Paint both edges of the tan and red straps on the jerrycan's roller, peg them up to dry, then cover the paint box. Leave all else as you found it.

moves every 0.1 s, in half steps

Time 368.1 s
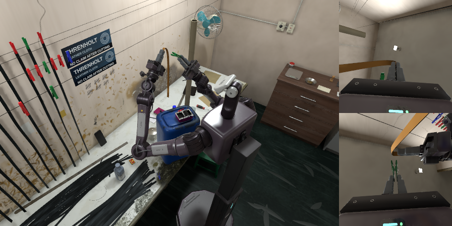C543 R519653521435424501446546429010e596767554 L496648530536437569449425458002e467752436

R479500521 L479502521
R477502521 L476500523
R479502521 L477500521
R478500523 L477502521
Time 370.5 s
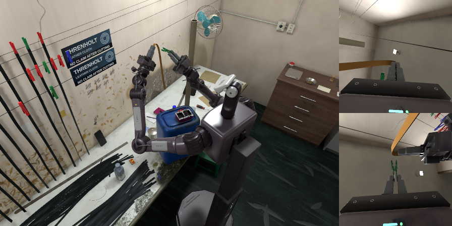C543 R506653533435424500447546429010e594764555 L483648542535437569449425457002e467749443

hold
hold
hold
hold
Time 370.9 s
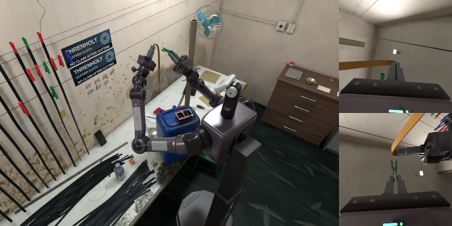C543 R506653533435424500447546429010e594764555 L483648542535437569449425457002e467749443

hold
hold
hold
hold
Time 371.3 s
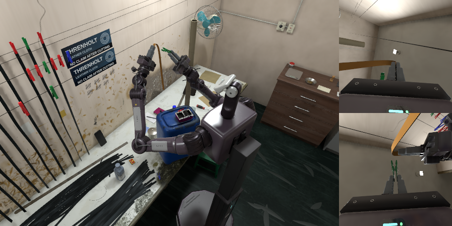C543 R506653533435424500447546429010e594764555 L483648542535437569449425457002e467749443

hold
hold
hold
hold
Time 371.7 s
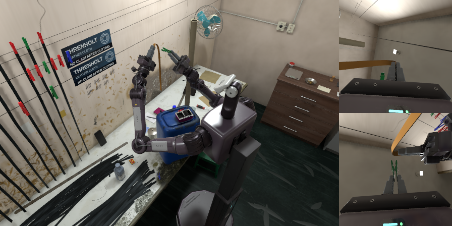C543 R506653533435424500447546429010e594764555 L483648542535437569449425457002e467749443

hold
hold
hold
hold
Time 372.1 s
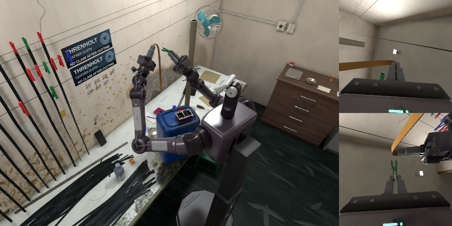C543 R506653533435424500447546429010e594764555 L483648542535437569449425457002e467749443

hold
hold
hold
hold
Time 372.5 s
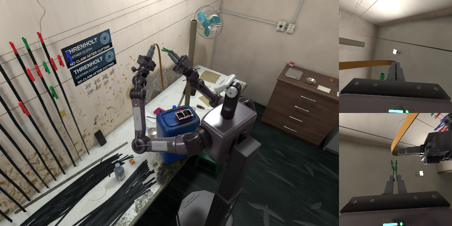C543 R506653533435424500447546429010e594764555 L483648542535437569449425457002e467749443

hold
hold
hold
hold
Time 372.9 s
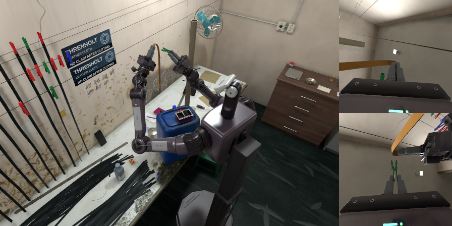C543 R506653533435424500447546429010e594764555 L483648542535437569449425457002e467749443

hold
hold
hold
hold
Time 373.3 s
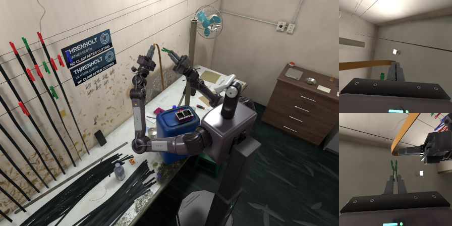C543 R506653533435424500447546429010e594764555 L483648542535437569449425457002e467749443

hold
hold
hold
hold
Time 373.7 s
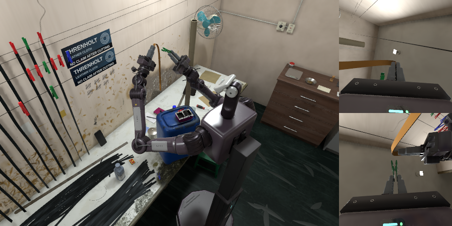C543 R506653533435424500447546429010e594764555 L483648542535437569449425457002e467749443

hold
hold
hold
hold
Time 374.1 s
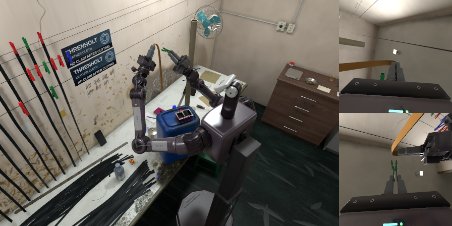C543 R506653533435424500447546429010e594764555 L483648542535437569449425457002e467749443

hold
hold
hold
hold
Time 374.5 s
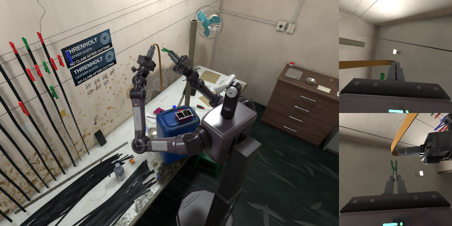C543 R506653533435424500447546429010e594764555 L483648542535437569449425457002e467749443

hold
hold
hold
hold
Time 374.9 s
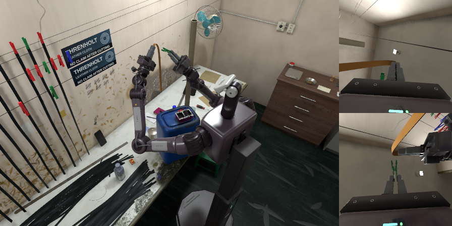C543 R506653533435424500447546429010e594764555 L483648542535437569449425457002e467749443

hold
hold
hold
hold
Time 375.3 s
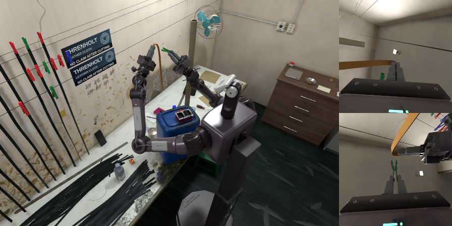C543 R506653533435424500447546429010e594764555 L483648542535437569449425457002e467749443

hold
hold
hold
hold
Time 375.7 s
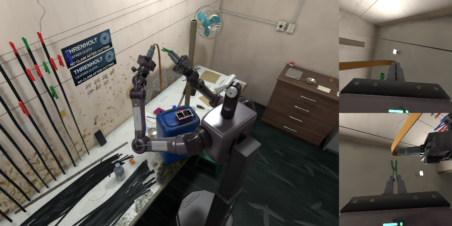C543 R506653533435424500447546429010e594764555 L483648542535437569449425457002e467749443

hold
hold
hold
hold
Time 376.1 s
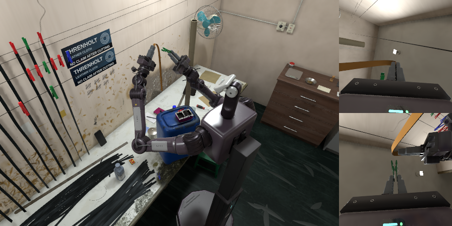C543 R506653533435424500447546429010e594764555 L483648542535437569449425457002e467749443

hold
hold
hold
hold
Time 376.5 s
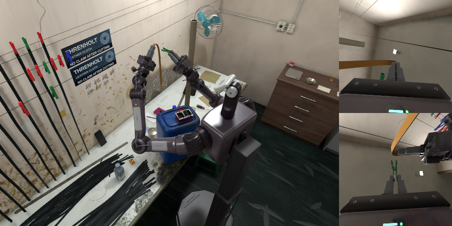C543 R506653533435424500447546429010e594764555 L483648542535437569449425457002e467749443

hold
hold
hold
hold
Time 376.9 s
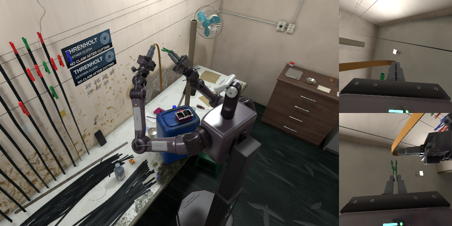C543 R506653533435424500447546429010e594764555 L483648542535437569449425457002e467749443

hold
hold
hold
hold
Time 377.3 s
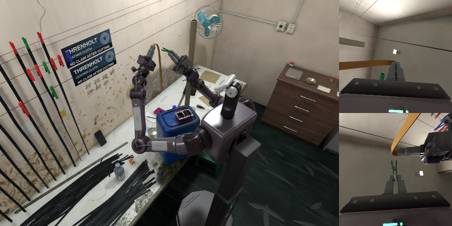C543 R506653533435424500447546429010e594764555 L483648542535437569449425457002e467749443

hold
hold
hold
hold
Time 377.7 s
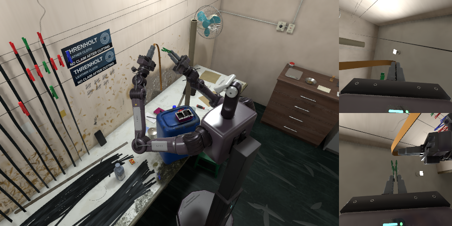C543 R506653533435424500447546429010e594764555 L483648542535437569449425457002e467749443

hold
hold
hold
hold
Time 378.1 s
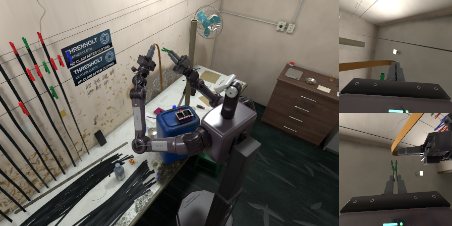C543 R506653533435424500447546429010e594764555 L483648542535437569449425457002e467749443

hold
hold
hold
hold
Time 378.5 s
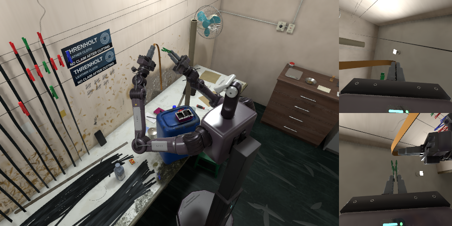C543 R506653533435424500447546429010e594764555 L483648542535437569449425457002e467749443

hold
hold
hold
hold
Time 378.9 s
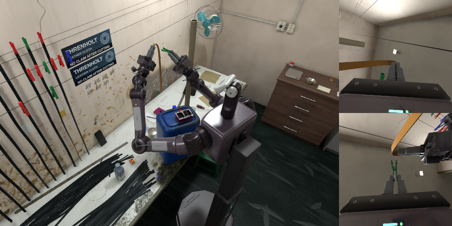C543 R506653533435424500447546429010e594764555 L483648542535437569449425457002e467749443

hold
hold
hold
hold
